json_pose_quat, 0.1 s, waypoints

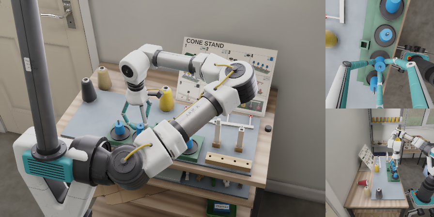R 444 -105 92, 0 0 -100, -94 34 0, 29, tips 0 -20 199, 18 11 199, -18 11 199. Base. Camera -488 -485 1103, 70 22 -68, 26 -96 -4
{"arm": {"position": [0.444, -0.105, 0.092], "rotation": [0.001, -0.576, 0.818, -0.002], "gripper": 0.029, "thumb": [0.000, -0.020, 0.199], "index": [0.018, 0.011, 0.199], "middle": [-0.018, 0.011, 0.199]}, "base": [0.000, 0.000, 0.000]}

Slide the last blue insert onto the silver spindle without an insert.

{"arm": {"position": [0.444, -0.104, 0.077], "rotation": [-0.001, -0.576, 0.817, -0.002], "gripper": 0.015, "thumb": [0.000, -0.011, 0.196], "index": [0.005, 0.005, 0.194], "middle": [-0.005, 0.004, 0.194]}}
